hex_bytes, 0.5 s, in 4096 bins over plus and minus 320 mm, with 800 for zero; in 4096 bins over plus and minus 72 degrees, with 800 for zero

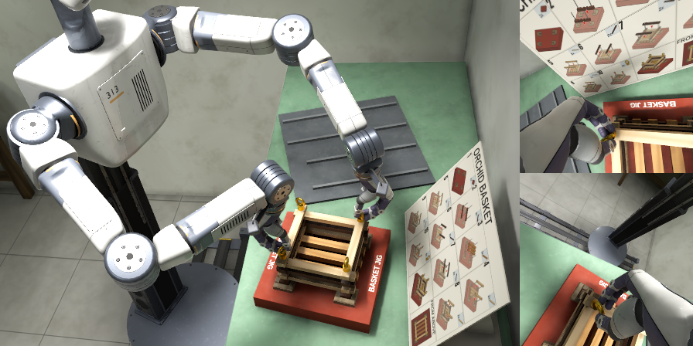R -75 1022 780, 45 88 -14, -79 47 39, 12, tips 16 32 124, 23 59 125, 6 59 124, -10 40 66, -21 39 60. L 123 1025 863, -47 88 -5, -85 -47 -23, 8, tips 14 -36 124, 23 -58 125, 6 -58 124, -10 -40 65, -21 -39 58. Base. Camera 1198, -9 70 71, 99 12 0

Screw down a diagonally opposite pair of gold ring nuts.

8208117F079C56430EFFF80584A7E97F87CB7F07FF7DA7F68017FD7E28057FF7E57E77EC7F87B0A4F3A9FFF8117B27EA7FA8267F37FF8257F28007FF7E18027FA7E1800800800
